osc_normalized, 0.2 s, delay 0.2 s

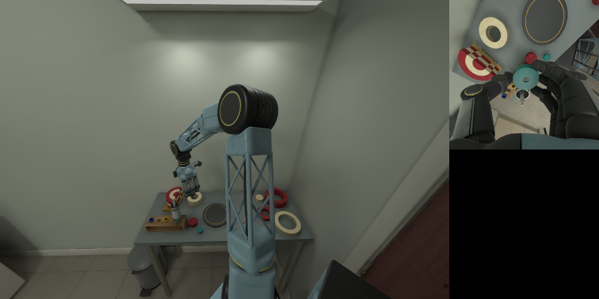R 611 -176 1104, -3 0 -100, -99 13 3, 49, tips 0 -34 175, 30 23 176, 0 39 179, -30 26 177. Camera 4 139 1722, 62 -62 -48, -71 -71 0

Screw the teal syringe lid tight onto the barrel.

[0.011, 0.133, 0.051, 0.003, -0.001, 0.222, 0.55, 0.000, 0.000, 0.000, 0.000, 0.000, 0.000, 0.000, 0.000, 0.000, 0.000, 0.000, 0.000]
